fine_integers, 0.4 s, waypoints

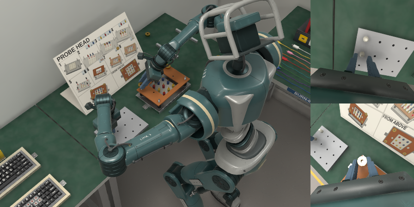R 425 91 94, 33 41 -85, 77 -64 0, 27. L 361 360 53, 0 0 -100, 0 -100 0, 28. Base. Camera -385 871 1357, 43 -45 -78, -74 -68 -1
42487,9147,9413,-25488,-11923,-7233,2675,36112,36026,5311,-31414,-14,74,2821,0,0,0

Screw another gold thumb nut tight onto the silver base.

42487,9147,7813,-25462,-11841,-7295,0,36090,36041,5406,-31421,-17,-6,2821,32,-33,-2
